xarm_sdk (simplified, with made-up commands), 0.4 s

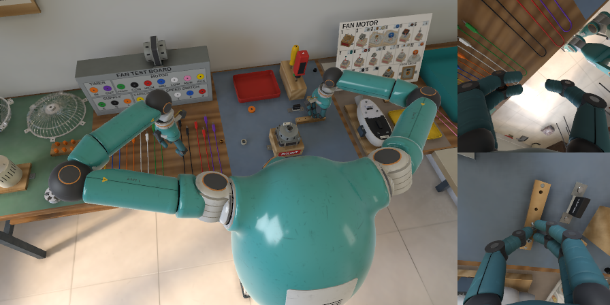R 504 -249 44, 9 4 -100, 94 32 10, 0, tips 0 -10 146, 12 9 147, -12 6 146. L 317 345 202, -1 0 -100, -76 -65 1, 32, tips 0 25 130, 12 -24 131, -12 -24 131. Base. Camera -254 233 1068, 52 -7 -85, -15 -99 -1
right.set_servo_cartesian([504.3, -248.8, 43.8, 174.5, -0.3, 108.5])
right.set_gripper_position(3)
right.move_thumb(0.0, -9.9, 145.7)
right.move_index(11.5, 9.2, 147.1)
right.move_middle(-11.5, 6.1, 145.9)
left.set_servo_cartesian([316.8, 344.9, 202.1, 179.2, 0.4, -49.6])
left.set_gripper_position(216)
left.move_thumb(0.0, 25.2, 129.6)
left.move_index(11.5, -24.1, 130.5)
left.move_middle(-11.5, -23.8, 131.0)
base.move(0.0, 0.0, 0.0)

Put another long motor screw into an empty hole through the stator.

right.set_servo_cartesian([504.1, -245.9, 79.5, 174.5, -0.3, 110.5])
right.set_gripper_position(0)
right.move_thumb(0.0, -7.6, 144.4)
right.move_index(11.5, 5.7, 145.7)
right.move_middle(-11.5, 5.8, 145.8)
left.set_servo_cartesian([316.6, 344.8, 202.2, 179.2, 0.3, -49.6])
left.set_gripper_position(217)
left.move_thumb(0.0, 25.0, 129.5)
left.move_index(11.5, -24.3, 130.5)
left.move_middle(-11.5, -23.9, 130.9)
base.move(0.0, 0.1, 0.0)
